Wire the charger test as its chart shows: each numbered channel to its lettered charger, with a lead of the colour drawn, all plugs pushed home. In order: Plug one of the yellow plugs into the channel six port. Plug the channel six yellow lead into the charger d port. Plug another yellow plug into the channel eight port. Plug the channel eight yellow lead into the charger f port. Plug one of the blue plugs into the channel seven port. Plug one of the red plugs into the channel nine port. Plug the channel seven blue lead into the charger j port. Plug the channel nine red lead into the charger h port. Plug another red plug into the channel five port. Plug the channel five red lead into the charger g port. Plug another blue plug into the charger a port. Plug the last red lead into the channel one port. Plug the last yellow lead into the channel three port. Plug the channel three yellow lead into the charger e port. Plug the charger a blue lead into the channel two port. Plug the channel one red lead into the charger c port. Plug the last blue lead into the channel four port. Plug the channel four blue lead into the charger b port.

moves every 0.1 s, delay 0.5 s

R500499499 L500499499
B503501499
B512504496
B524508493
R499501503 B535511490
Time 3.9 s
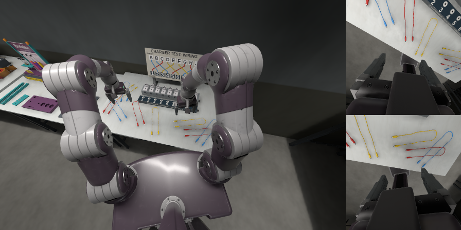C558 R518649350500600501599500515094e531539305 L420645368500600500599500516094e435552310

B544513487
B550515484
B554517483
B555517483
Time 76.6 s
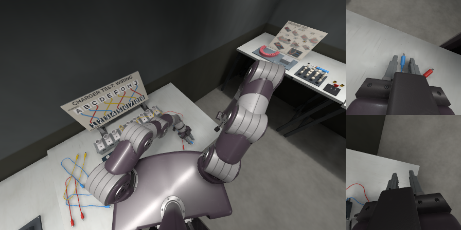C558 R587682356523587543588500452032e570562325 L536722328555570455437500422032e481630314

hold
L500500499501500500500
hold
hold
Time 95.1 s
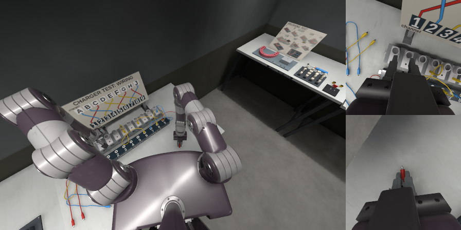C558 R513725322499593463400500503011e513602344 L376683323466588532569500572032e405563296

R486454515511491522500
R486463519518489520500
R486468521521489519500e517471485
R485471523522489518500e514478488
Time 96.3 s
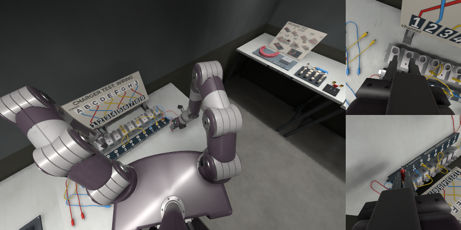C558 R496684345444583505428454448011e530568334 L376682323466588532569500572032e404563297

R475503534528487513500
R475508533527488512500
R479513525521490509500
R486515515513494506500
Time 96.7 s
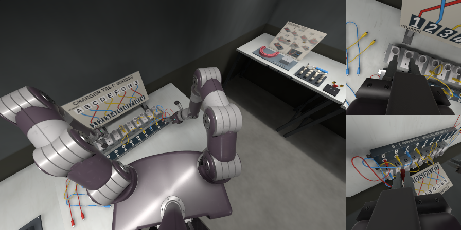C558 R485682359424563519452467419011e532578337 L376682323466588532569500572032e404563297

R493510506507497503500
hold
R500500498500500500500
hold
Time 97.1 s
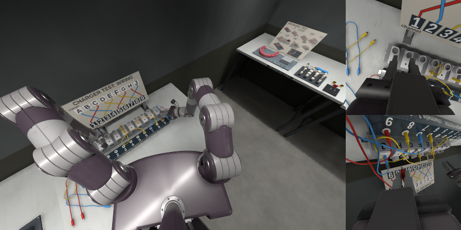C558 R475686373412541524472495404011e530596342 L376682323466588532569500572032e404563297

R499500499
R492500501
R484499504
R477499507
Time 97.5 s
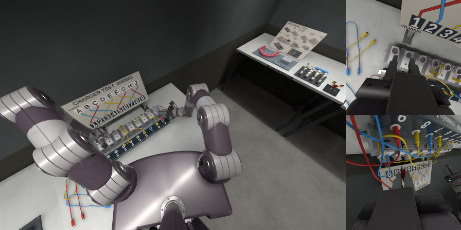C558 R473688375410537524474500403011e529601343 L376682323466588532569500572032e404563297

R473499508
R472499509
R473500508
R479509506
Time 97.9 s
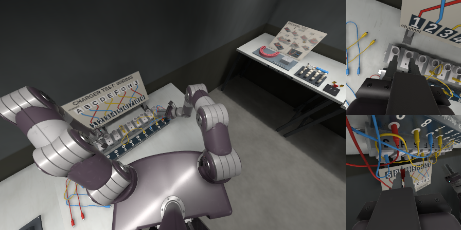C558 R469689376410537524475500403011e526602343 L376682323466588532569500572032e404563297

R487518504
R495521502
R501519499
R504511495
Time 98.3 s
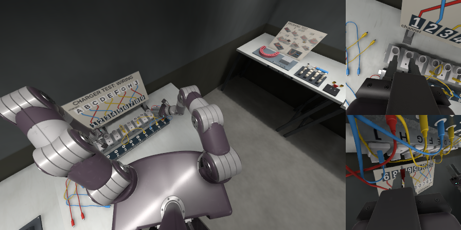C558 R456689381410537523475500403011e518604341 L376682323466588532569500572032e404563297

R507503493
R509500490
R511500488
R510499489
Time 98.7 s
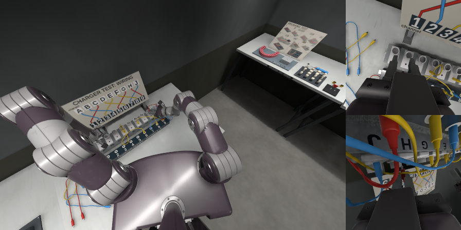C558 R452698382410537523475500403011e516614341 L376682323466588532569500572032e404563297

R507499492
R501499498
R497499503
R495499505
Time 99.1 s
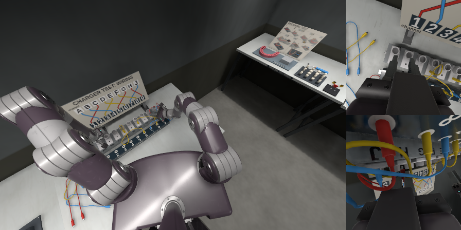C558 R456699378410537524474500403011e517613341 L376682323466588532569500572032e404563297

R495499506
hold
hold
R501498500
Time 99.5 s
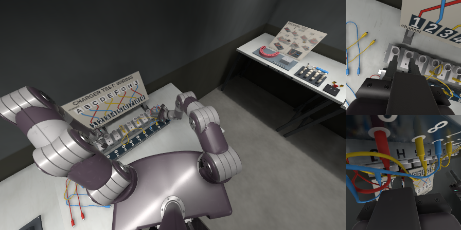C558 R456699377410537524475500403011e517613341 L376682323466588532569500572032e404563297

R501499500
R501501500
R501504499
R501506498
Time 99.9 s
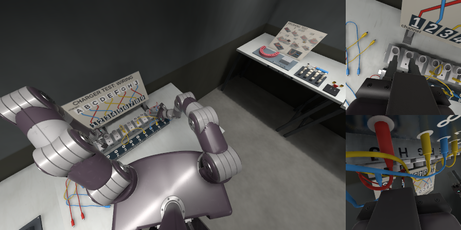C558 R455699379410537524475500403011e516613341 L376682323466588532569500572032e404563297

R502508497
R502509497
R502511497
R501512497
R501511496
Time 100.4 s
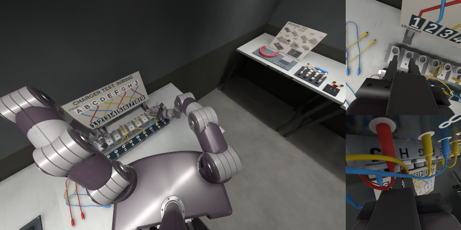C558 R455700380410537524474501403011e516615341 L376682323466588532569500572032e404563297

R501509496
hold
hold
R501504497
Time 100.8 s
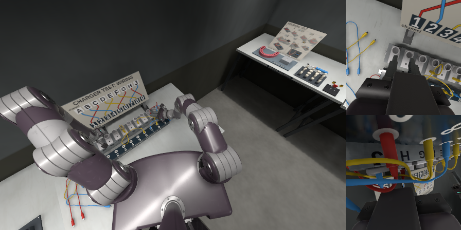C558 R455702380410536524475501403011e516618341 L376682323466588532569500572032e404563298

R501500498
R501499498
R501499498500500500517
hold
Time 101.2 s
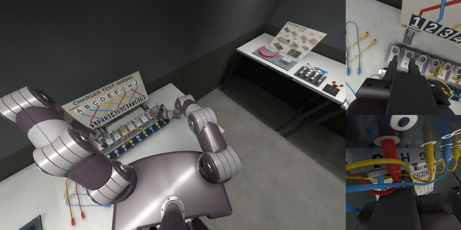C558 R454702380410535524475501403011e516618341 L376682324466588532569500572032e404563298

hold
hold
R502499498
R508494497
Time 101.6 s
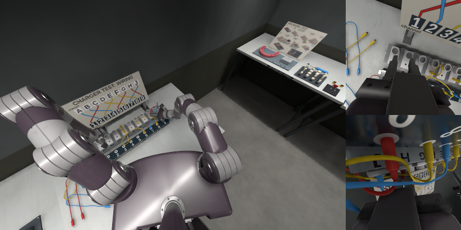C558 R455702379410537524474500403028e517617340 L376682323466588532569500572032e404563297

R515488496
R519484494
R520484494
R513490496
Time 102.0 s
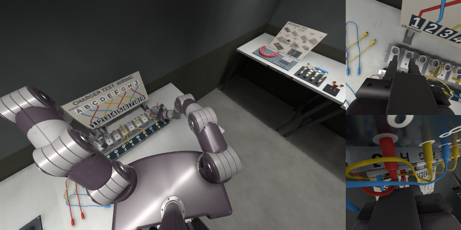C558 R455702379410537524475500403028e517616341 L376682323466588532569500572032e404563297

R504496499
hold
hold
R503487488500500500504
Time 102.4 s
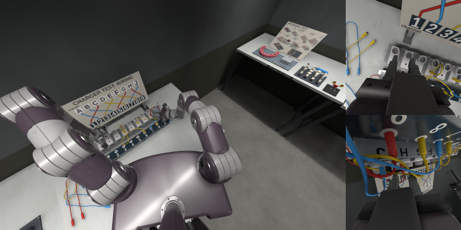C558 R462696377410537524474500403028e521609342 L376682323466588532569500572032e404563297

R505477477
R505481469e503481480 Le499500501
R506489464e506491467 Le498500501
R505494474e506496476
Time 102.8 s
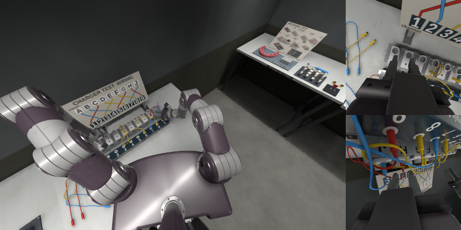C558 R463695377410537524474500403028e522609342 L376682323466588532569500572032e404563297

R502498490e502499492
R501500498e501501499
Re501500500
hold
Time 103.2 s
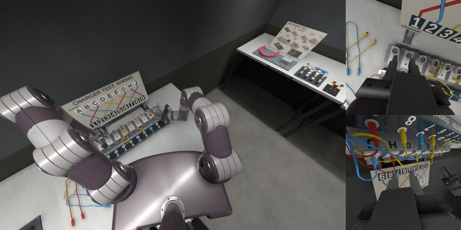C558 R465688365411537525474501403032e523600333 L376682323466588532569500572032e404563297

hold
hold
B494503499
B482509498
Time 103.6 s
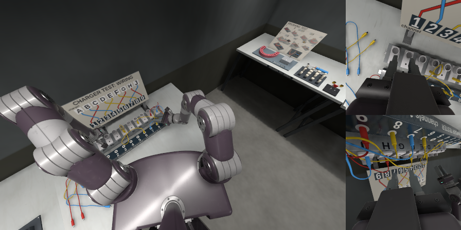C558 R466688362410537524474500403032e523600331 L376682323466588532569500572032e404563297

B469515497
B459520496
B453523495
B452523495
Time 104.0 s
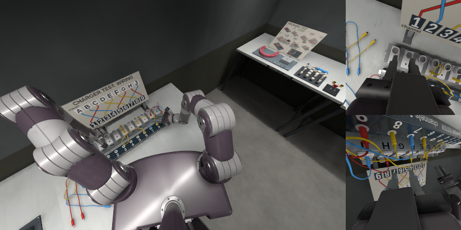C558 R465688362410537524474500403032e523600330 L376682323466588532569501572032e404563296

B457521496
B466517497
B478510498
B491504499
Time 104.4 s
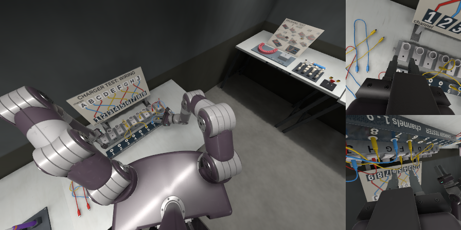C558 R466687362410537524474500403032e523599331 L376682322466588532569500572032e404562297

hold
hold
hold
hold
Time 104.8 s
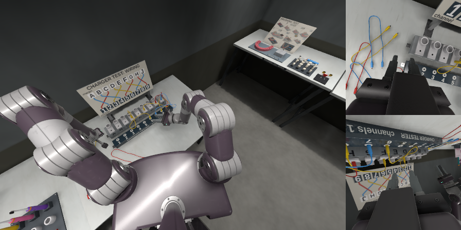C558 R466687363410537524474501403032e525600333 L377682324466588533569500572032e405563300

hold
hold
hold
L503500500499501500500
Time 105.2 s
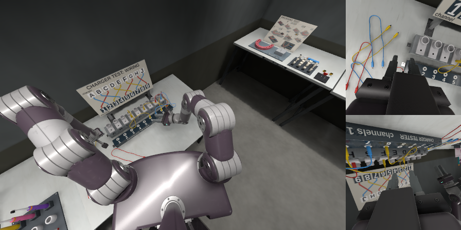C558 R465688362410537524474500403032e523600330 L376682323466588532569501572032e404563296

L513503496496508499500
L525507491493517497500
L532510489492525496500
L537512489493530496500
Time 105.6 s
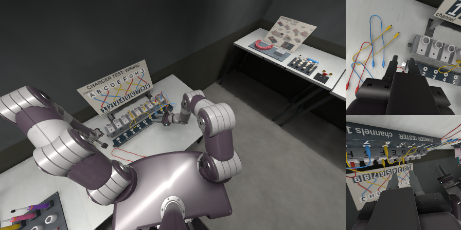C558 R466688362410537524474500403032e524600331 L376682323466588532569500572032e404563298

L538512489496532495500
L537512490498533494500
L536511490499533494500
L534510489500533494500
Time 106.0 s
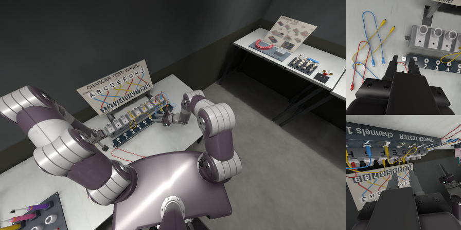C558 R466688362410537524474500403032e523600331 L385686320477592531584504554032e404563298

L533509489500533493500
L531508490500533493500
L530508490501532493500
L529508489501532493500
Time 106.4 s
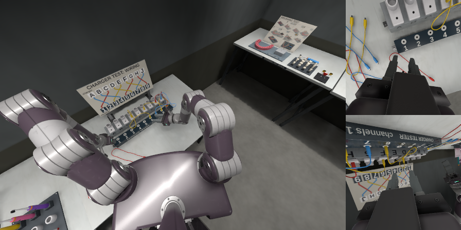C558 R466688362410537524474500403032e523600331 L401691316499595532600499507032e401567298

L528508489501533493500
L526507489501533493500
L525506489501532493500
L524506489501532494500
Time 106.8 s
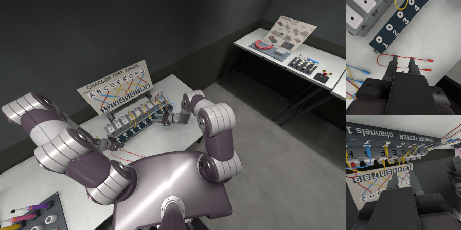C558 R466688362410537524474500403032e523600331 L414695312524593527590489457032e397572300

L524506489502532493500
L525507489504531491500
L528508489507529488500
L529510489509528486500
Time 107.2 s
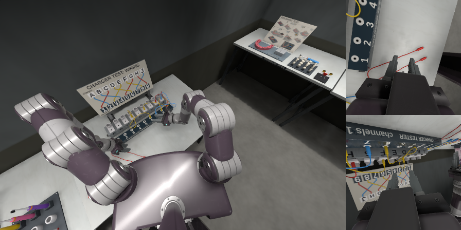C558 R466688362410537524474500403032e524600331 L426699308543590510556482419032e396578306

L529514488510527484500
L527519489510524484500
L518523493507515489500
L507523497504506495500
